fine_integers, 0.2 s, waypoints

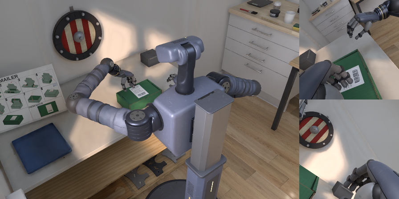R 465 -263 114, 83 0 -56, 56 0 83, 18, tips 15 30 125, 21 63 126, 4 64 125, -12 63 121, -27 65 110. L 519 1 169, -11 -1 -99, -13 99 0, 40, tips 15 -19 125, 21 -74 125, 4 -74 125, -12 -75 121, -27 -77 110. Base. Camera -621 634 1143, 64 -43 -64, -58 -81 -3
46543,-26265,11400,16339,16285,8722,1825,1487,3038,12459,2053,6338,12580,391,6387,12522,-1239,6347,12138,-2711,6548,10953,51855,108,16880,1973,-30273,107,3971,1476,-1949,12452,2070,-7418,12540,432,-7422,12501,-1230,-7487,12143,-2730,-7710,10958,0,0,0

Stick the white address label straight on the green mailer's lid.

46296,-26310,11467,16336,16286,8719,1832,1501,3032,12457,2051,6344,12579,392,6349,12514,-1237,6333,12136,-2706,6564,10955,51849,107,16864,1976,-30272,107,4038,1486,-1932,12453,2067,-7425,12537,433,-7457,12584,-1227,-7495,12140,-2726,-7729,10957,-20,0,-2
